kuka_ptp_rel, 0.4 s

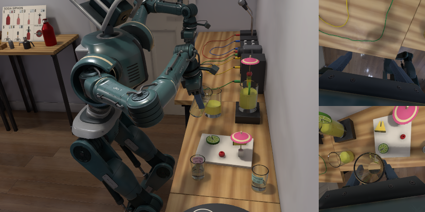R joints 95 43 -81 125 89 -84 79, 393 -90 175, 22 22 -95, 8 -98 -20, 55. L joints 33 110 -23 130 110 -88 30, 281 390 182, 0 0 -100, 0 -100 0, 110. Torso joints 326. Base. Camera 531 -1125 742, -24 84 -49, 97 23 -8

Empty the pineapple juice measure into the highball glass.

R: PTP_REL {A1 -1.19, A2 13.12, A3 -3.47, A4 0.18, A5 -6.74, A6 3.48, A7 -11.32}
R: GRIP(44.0)
L: PTP_REL {A1 0.00, A2 -0.02, A3 0.54, A4 -0.18, A5 0.33, A6 -0.46, A7 -0.02}
SET_torso({t1 -2.6})
